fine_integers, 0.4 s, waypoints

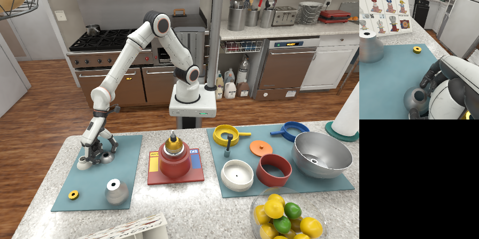R 591 -353 935, 17 29 -94, 81 -58 -3, 34, tips 23 27 162, 22 105 163, 9 61 105, -14 57 94, -30 56 84. Base. Camera 1152 64 1653, -76 -9 -64, -9 100 -3
59093,-35280,93503,-26044,-13351,-4354,3442,2298,2735,16246,2188,10477,16261,919,6137,10506,-1405,5678,9364,-3004,5559,8429,0,0,0

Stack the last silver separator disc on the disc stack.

59161,-35284,92645,-26072,-13381,-4358,1974,2291,4380,15847,2446,8923,15793,919,6087,10106,-1405,5728,9014,-2954,5559,8079,3,-4,-2
